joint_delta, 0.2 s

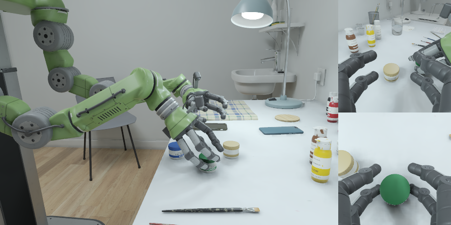R joints -12 3 46 67 137 89 -94, 692 -138 40, 68 -14 -72, -20 -98 0, 39, tips 18 -27 147, 18 28 147, -18 27 147, -18 -27 147. L joints 2 7 49 45 92 -76 40, 697 10 113, 52 -83 -21, -85 -53 0, 53, tips 19 34 147, 18 -34 147, -18 -34 147, -18 34 147. Torso joints 529. Camera 692 -710 309, -17 95 -26, 98 17 -5

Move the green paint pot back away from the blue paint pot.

R500500500500500500500487t500505499i500492498m500494498r500506498 L500500500500500500500499t500501500i500500500m500500500r500500500
